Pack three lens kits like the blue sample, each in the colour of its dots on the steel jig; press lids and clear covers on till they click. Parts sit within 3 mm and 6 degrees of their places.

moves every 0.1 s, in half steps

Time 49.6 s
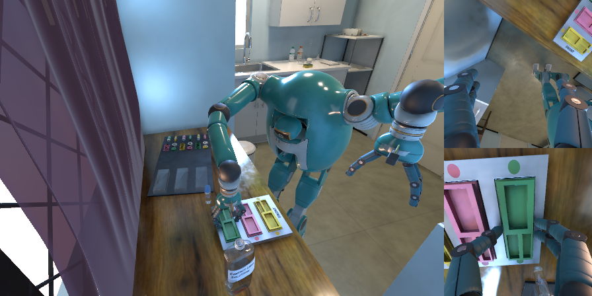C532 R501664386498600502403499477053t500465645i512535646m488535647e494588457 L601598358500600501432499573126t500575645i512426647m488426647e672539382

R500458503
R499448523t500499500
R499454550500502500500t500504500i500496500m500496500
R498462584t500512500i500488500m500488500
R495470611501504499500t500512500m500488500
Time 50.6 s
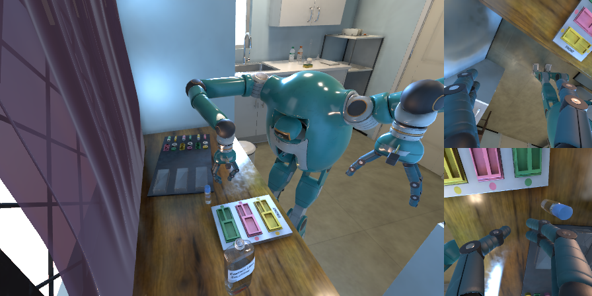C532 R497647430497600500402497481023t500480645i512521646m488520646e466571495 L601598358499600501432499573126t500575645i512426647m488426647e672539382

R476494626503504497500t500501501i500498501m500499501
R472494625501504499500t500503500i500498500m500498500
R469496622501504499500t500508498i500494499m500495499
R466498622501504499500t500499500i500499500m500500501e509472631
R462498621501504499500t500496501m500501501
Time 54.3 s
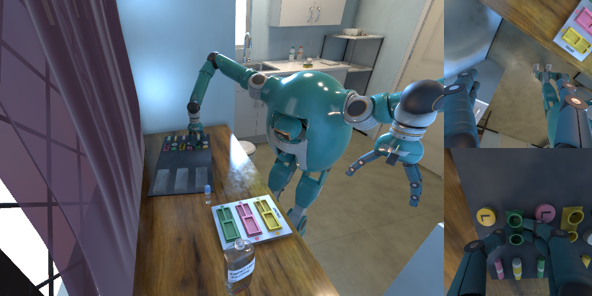C532 R456666531500600501400500493013t500483646i512514647m488513647e488555575 L601598358500600501432499573126t500575645i512426647m488426647e672539382

R500498500t500511496i500494497m500492497
R500480500
R503460497
R510454482
R523458462500498503500
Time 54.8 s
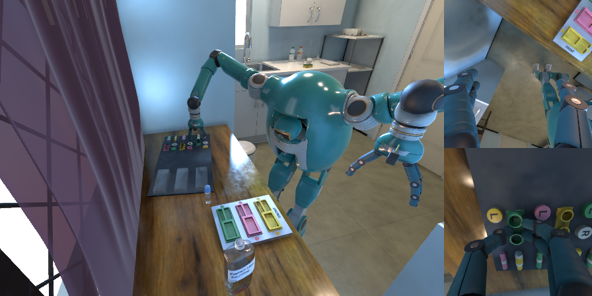C532 R458658529500600501400500493013t500484646i512513646m488513647e491553577 L601598358500600501432499573126t500575645i512426647m488426647e672539382

R538466432
R553474410499496501500
R558482399499496501500
R557486396499496501500
R556488392499496501500
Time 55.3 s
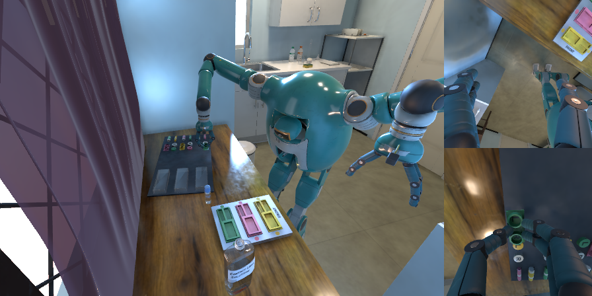C532 R472652503497600500401497490013t500484646i512513646m488513647e483556570 L601598358500600501432499573126t500575645i512426647m488426647e672539382

R554490390499496501500e436528419
R551494391496496502500
R549494391
R547496389499498501500
R543496385497496503500
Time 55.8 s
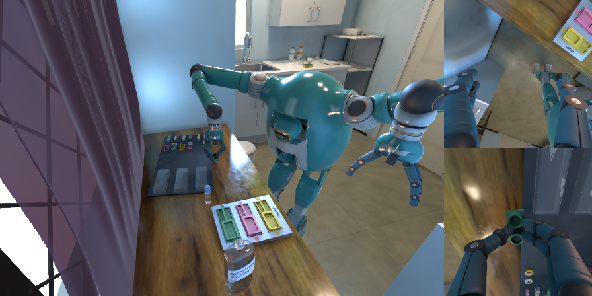C532 R486650472495600498401494487013t500484646i512513646m488513647e466565543 L601598358500600500432499573126t500575645i512426647m488426647e672539382

R538498384497496503500
R537498386499496501500e488520369
R534500383499496501500
R530500382497496503500
R527502382497496503500
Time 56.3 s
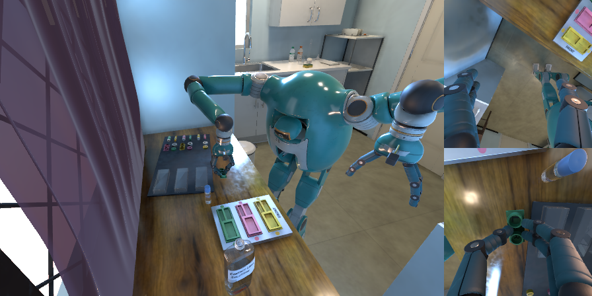C532 R495650439493600496402492483013t500484646i512513646m488513647e463571508 L601598358500600501432499573126t500575645i512426647m488426647e672539382

R524502382496496502500
R520504381496496502500e534512399
R518504380497496503500
R515506380497496503500
R511508379495496503500
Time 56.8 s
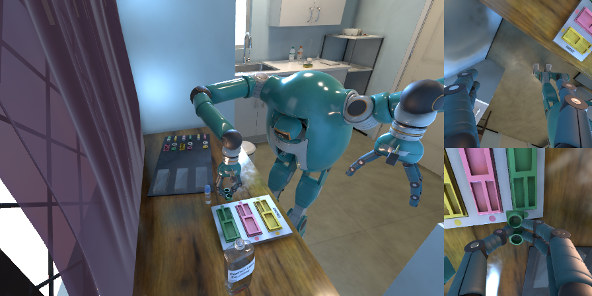C532 R501651406492600495402491480013t500484646i512513646m488513647e474576479 L601598358500600501432499573126t500575645i512426647m488426647e672539382

R505510379495496503500
R506514382497496503500
R503520394497496503500
R502522411495496503500
R498522445
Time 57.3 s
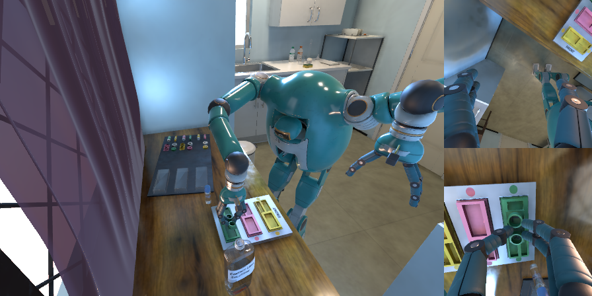C532 R502655380491599493403489477013t500484646i512513646m488513647e494583456 L601598357500600501432499573126t500575645i512426647m488426647e672539382

R497520476
R497516492
hold
R499502499
hold
hold
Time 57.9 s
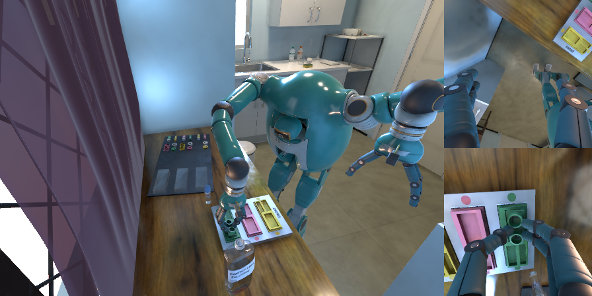C532 R502659376490599492403489477013t500484646i512513646m488513647e498585454 L601598358500600501432499573126t500575645i512426647m488426647e672539382

R500500500501500501500
hold
hold
R500508500503502500500
R500514500504502498500
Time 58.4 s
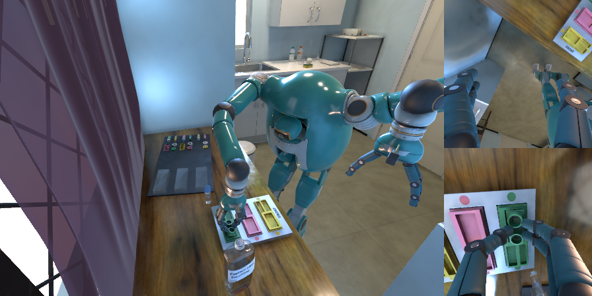C532 R502660377490599494403489478013t500484646i512513646m488513647e499585453 L601598358500600501432499573126t500575645i512426647m488426647e672539382

R503512503
R503504505501500499500
R499502501507500493500
R496502496515500484500
R496504496515500484500
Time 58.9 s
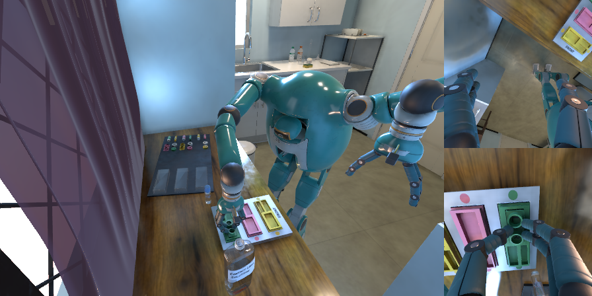C532 R502661377499600501403499477013t500484646i512513646m488513647e504588450 L601598358500600501432499573126t500575645i512426647m488426647e672539382

R499506499508500491500
R499504499
hold
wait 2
Rt500510496m500493497
Rt500505498i500499500m500497499
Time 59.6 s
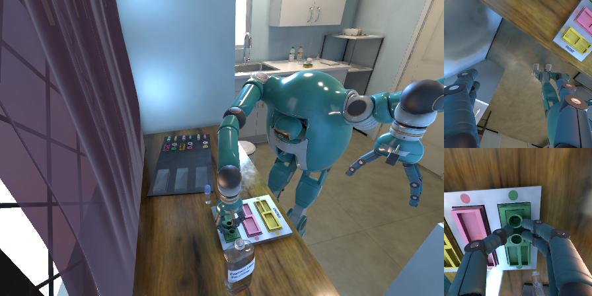C532 R502662377501600504403502477013t500483646i512513646m488513646e509589448 L601598358500600501432499573126t500575645i512426647m488426647e672539382

Rt500500499i500503500m500503499
Rt500498500i500505501m500505500
Rt500497500i500505501m500505500
hold
R499490501500502500500i500504501
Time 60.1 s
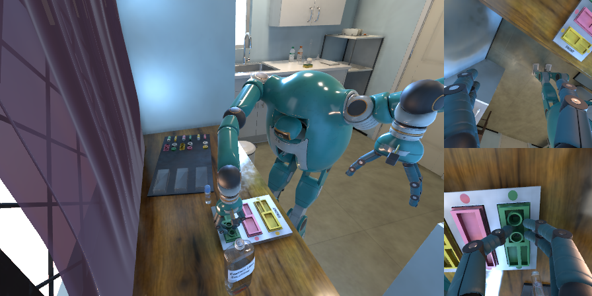C532 R502662377501600504403502478019t500482645i512517646m488518646e509589448 L601598358500600501432499573126t500575645i512426647m488426647e672539382

R500466503500508500500i500504501
R498444511500516500500i500502500
R491432532500530500500i500499500
R483428549500540500500i500499500
R476432572500546500500
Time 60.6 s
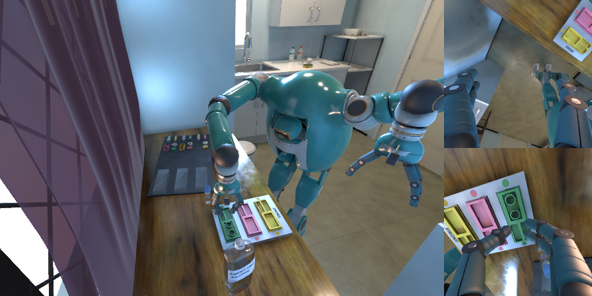C532 R499645385500600502400500503021t500480645i512519647m488518646e495579456 L601598358500600501432499573126t500575645i512426647m488426647e672539382

R470440591501552499500
R465448606501556499500
R464456613501556499500
R463466617501556499500
R462472618501558499500
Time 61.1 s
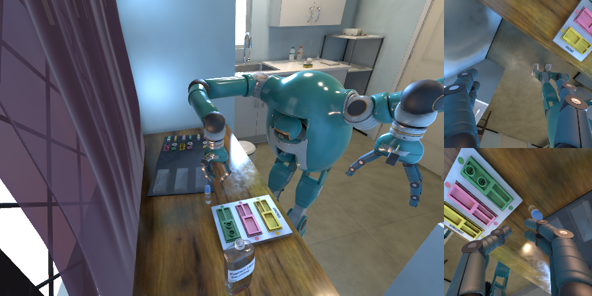C532 R491633411501600501412500548021t500480645i512519647m488518646e472570483 L601598358499600501432499573126t500575645i512426647m488426647e672539382

R461476620501558499500e455470618
R462478621501558499500
R462482621501558499500
R461486620501558499500
R461490620501558499500
